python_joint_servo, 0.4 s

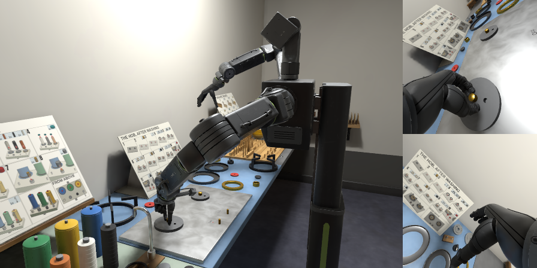R joints -8 133 7 121 98 -37 48, 479 -305 368, 0 0 -100, 100 0 0, 81, tips 13 -10 103, 18 89 104, 3 89 105, -11 90 102, -24 88 86. L joints 71 75 -113 108 90 -19 -28, 409 290 35, -1 1 -100, -62 79 1, 22, tips 12 -22 105, 20 -57 106, 5 -56 105, -8 -33 53, -18 -33 47. Torso joints 779. Base. Camera -53 1158 555, 35 -91 -21, -93 -36 0
right.servo_j([-0.148, 2.327, 0.123, 2.112, 1.707, -0.643, 0.841])
right.gripper.move(0.081)
right.move_thumb(0.013, -0.010, 0.103)
right.move_index(0.018, 0.089, 0.104)
right.move_middle(0.003, 0.089, 0.105)
right.move_ring(-0.011, 0.090, 0.102)
right.move_little(-0.024, 0.088, 0.086)
left.servo_j([1.244, 1.306, -1.967, 1.880, 1.570, -0.328, -0.497])
left.gripper.move(0.022)
left.move_thumb(0.012, -0.022, 0.105)
left.move_index(0.020, -0.057, 0.106)
left.move_middle(0.005, -0.056, 0.105)
left.move_ring(-0.008, -0.033, 0.053)
left.move_little(-0.018, -0.033, 0.047)
torso.move(0.779)
base.move(0.000, 0.000, 0.000)

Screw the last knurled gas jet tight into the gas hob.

right.servo_j([-0.149, 2.327, 0.121, 2.113, 1.703, -0.640, 0.843])
left.servo_j([0.839, 1.338, -1.578, 2.057, 0.411, -0.552, 0.984])
left.move_ring(-0.008, -0.034, 0.055)
left.move_little(-0.017, -0.032, 0.049)
